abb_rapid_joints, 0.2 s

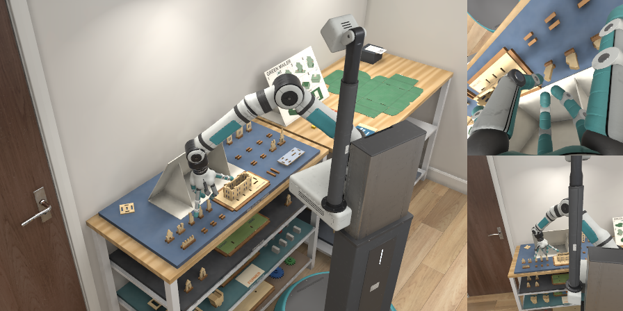R joints -60 40 91 -11 58 49, 369 460 106, 7 -21 -97, 95 31 0, 20, tips 0 -18 146, 110 -35 132, 10 15 147, -10 15 146, -111 -36 131. Torso joints 697. Base. Camera -1073 1237 1461, 69 -43 -58, -54 -84 -1
MoveAbsJ [-60.3,40.0,91.0,-11.1,58.1,48.7], vmax, fine, tool0;
g_MoveTo 20.2;
Set_thumb [0.0,-18.2,146.4];
Set_index [109.5,-35.4,132.3];
Set_middle [10.4,14.7,147.0];
Set_ring [-10.4,14.7,146.4];
Set_little [-111.0,-35.9,131.0];
Set_torso [696.7];
Set_base [0.0,0.0,0.0];

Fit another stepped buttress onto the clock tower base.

MoveAbsJ [-60.2,40.4,90.6,-11.1,58.4,49.2], vmax, fine, tool0;
Set_thumb [0.0,-17.8,146.8];
Set_index [111.5,-36.4,130.3];
Set_middle [10.4,14.8,146.9];
Set_ring [-11.1,14.9,146.3];
Set_little [-113.0,-36.6,129.5];
